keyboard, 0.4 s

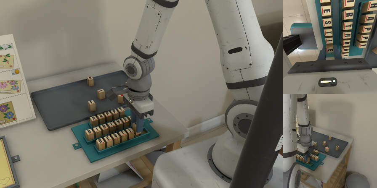R 14 614 713, 1 100 0, -51 1 86, 23. Base. Camera 670, 3 57 82, 100 -5 0

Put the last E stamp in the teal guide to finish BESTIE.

> f9 x9
